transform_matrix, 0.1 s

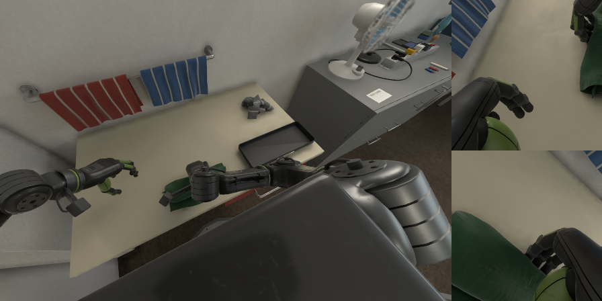R 321 -24 795, -1 0 -100, 100 -1 -1, 62, tips 16 5 124, 21 81 125, 4 81 125, -13 80 122, -28 76 109. L 391 191 871, 1 0 -100, -64 77 -1, 52, tips 15 -13 124, 23 -81 126, 7 -80 125, -10 -40 66, -21 -39 59. Base. Head -26 57. Camera 83 -29 1348, 49 -24 -84, -44 -90 0
right matrix: 0.008 1.000 -0.013 0.321 1.000 -0.008 0.004 -0.024 0.004 -0.013 -1.000 0.795; gripper: 0.062; thumb: 0.016 0.005 0.124; index: 0.021 0.081 0.125; middle: 0.004 0.081 0.125; ring: -0.013 0.080 0.122; little: -0.028 0.076 0.109
left matrix: -0.768 -0.640 0.014 0.391 -0.640 0.768 -0.004 0.191 -0.008 -0.011 -1.000 0.871; gripper: 0.052; thumb: 0.015 -0.013 0.124; index: 0.023 -0.081 0.126; middle: 0.007 -0.080 0.125; ring: -0.010 -0.040 0.066; little: -0.021 -0.039 0.059
base: 0.000 0.000 0.000
head: -0.450 1.001

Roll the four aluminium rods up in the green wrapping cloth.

right matrix: 0.009 1.000 -0.011 0.323 1.000 -0.009 0.005 -0.024 0.005 -0.011 -1.000 0.795; gripper: 0.047; thumb: 0.017 0.044 0.117; index: 0.020 0.063 0.123; middle: 0.005 0.066 0.123; ring: -0.013 0.075 0.121; little: -0.027 0.077 0.109
left matrix: -0.768 -0.641 0.013 0.391 -0.641 0.768 -0.003 0.191 -0.008 -0.011 -1.000 0.871; middle: 0.007 -0.081 0.125
